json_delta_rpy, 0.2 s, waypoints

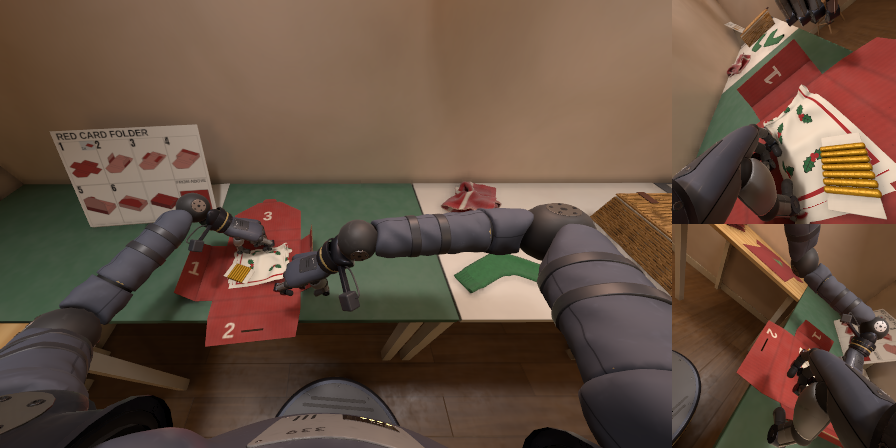R 346 94 74, 0 6 -100, -8 99 6, 29, tips 16 17 107, 16 77 108, 7 43 74, -10 40 67, -22 39 60. L 507 273 -2, 0 -1 -100, -21 98 -1, 21, tips 17 -22 106, 17 -72 107, 6 -43 74, -10 -40 66, -21 -39 59. Base. Camera 127 4 580, 66 4 -75, 6 -100 0

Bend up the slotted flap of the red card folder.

{"right": {"position": {"x": -23.2, "y": 7.8, "z": -1.2}, "rotation": {"roll": -2.9, "pitch": 0.1, "yaw": -8.8}, "thumb": {"thumb_x": -0.5, "thumb_y": 0.2, "thumb_z": -0.2}, "index": {"index_x": -0.1, "index_y": -0.7, "index_z": -0.1}, "middle": {"middle_x": 0.0, "middle_y": -0.2, "middle_z": -0.1}, "little": {"little_x": 0.2, "little_y": 0.0, "little_z": 0.1}}, "left": {"position": {"x": -0.8, "y": 0.3, "z": -5.7}, "rotation": {"roll": 0.1, "pitch": 0.3, "yaw": 0.0}, "grip": 0.24, "thumb": {"thumb_x": 0.9, "thumb_y": 0.7, "thumb_z": 0.5}, "index": {"index_x": -1.0, "index_y": -3.5, "index_z": 2.3}, "middle": {"middle_x": -0.1, "middle_y": -0.1, "middle_z": -0.2}, "ring": {"ring_x": 0.1, "ring_y": -0.1, "ring_z": 0.3}, "little": {"little_x": 0.2, "little_y": 0.0, "little_z": 0.1}}}
